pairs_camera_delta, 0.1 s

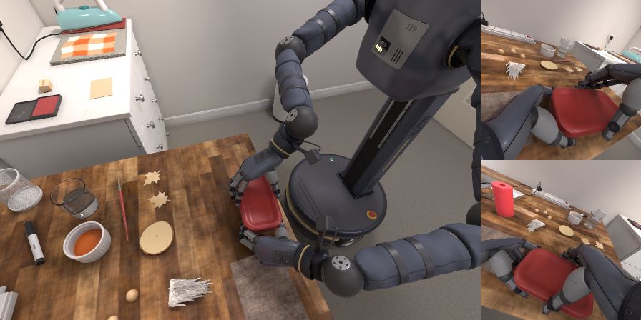R 41 98 592, 0 83 56, -97 13 -19, 94, tips 17 -11 123, 21 98 126, 4 97 125, -13 97 122, -28 97 106. L 51 166 590, -18 -27 95, 98 -17 14, 71, tips 15 0 125, 24 -87 125, 6 -86 125, -10 -43 56, -22 -42 51. Camera 587, 0 -63 -77

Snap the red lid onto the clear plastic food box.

R: position x=+0 y=+7 z=+10 rotation rx=+0.1 ry=+0.2 rz=+0.1 grip=-15 thumb thumb_x=-1 thumb_y=+38 thumb_z=+4 index index_x=-1 index_y=-20 index_z=+2 middle middle_x=+0 middle_y=-11 middle_z=+0 ring ring_x=+0 ring_y=-6 ring_z=+1 little little_x=+0 little_y=-2 little_z=+1 | L: position x=+0 y=+1 z=+0 rotation rx=+0.1 ry=+0.1 rz=+0.0 grip=-14 thumb thumb_x=+1 thumb_y=-15 thumb_z=+1 index index_x=-1 index_y=+8 index_z=+0 middle middle_x=+0 middle_y=+9 middle_z=-1 ring ring_x=+0 ring_y=+0 ring_z=+0 little little_x=+1 little_y=+1 little_z=+0
